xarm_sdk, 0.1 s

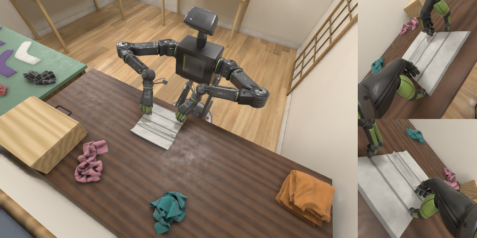R 476 -108 52, 3 2 -100, 91 41 3, 45, tips 15 17 124, 21 77 125, 4 77 125, -12 77 121, -28 79 109. L 414 94 52, 5 -2 -100, -90 43 -5, 45, tips 15 -16 125, 21 -77 125, 4 -77 125, -12 -77 122, -28 -79 109. Base. Camera 963 321 886, -51 -23 -83, -48 88 5
right.set_servo_cartesian([475.5, -107.9, 51.7, 178.2, -0.3, 114.1])
right.set_gripper_position(399)
right.move_thumb(15.0, 16.7, 124.3)
right.move_index(21.2, 76.7, 125.3)
right.move_middle(3.8, 76.9, 125.0)
right.move_ring(-12.3, 77.3, 121.4)
right.move_little(-27.7, 79.3, 109.3)
left.set_servo_cartesian([414.5, 93.7, 51.6, -177.1, 0.1, -115.5])
left.set_gripper_position(401)
left.move_thumb(15.2, -16.4, 124.5)
left.move_index(20.6, -76.6, 125.3)
left.move_middle(3.9, -76.8, 125.1)
left.move_ring(-12.3, -77.3, 121.8)
left.move_little(-27.8, -79.2, 109.2)
base.move(0.0, 0.0, 0.0)

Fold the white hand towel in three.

right.set_servo_cartesian([510.2, -93.8, 51.8, 178.3, -0.3, 110.8])
right.set_gripper_position(401)
right.move_thumb(14.5, 16.3, 124.6)
right.move_index(21.3, 77.3, 125.4)
right.move_middle(3.8, 76.7, 125.2)
right.move_ring(-12.3, 77.4, 121.4)
right.move_little(-27.3, 79.8, 108.7)
left.set_servo_cartesian([414.1, 93.6, 51.7, -177.1, 0.1, -115.5])
left.set_gripper_position(403)
left.move_thumb(15.2, -16.5, 124.5)
left.move_index(20.6, -76.8, 125.3)
left.move_middle(4.1, -77.7, 125.8)
left.move_ring(-12.3, -77.4, 121.8)
left.move_little(-27.8, -79.3, 109.2)
base.move(-0.1, 0.0, 0.0)
